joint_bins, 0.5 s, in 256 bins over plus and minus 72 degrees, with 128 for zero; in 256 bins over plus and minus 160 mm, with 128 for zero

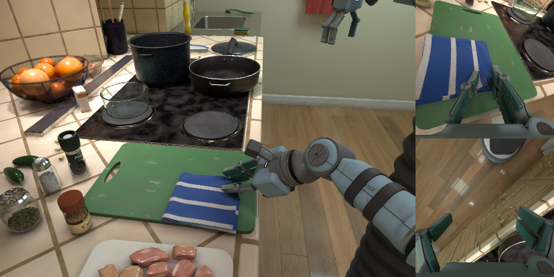R joints 70 0 45 0 -115 0, 552 -212 1126, 0 0 -100, 0 100 0, 120. L joints -23 33 116 -4 -48 -112, 379 384 952, 75 24 -61, 51 -81 30, 25. Torso joints 488. Camera 23 690 1376, 69 -47 -55, -58 -82 -2

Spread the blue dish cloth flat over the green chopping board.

128 128 128 128 128 128 255 126 133 127 129 130 151 32 128
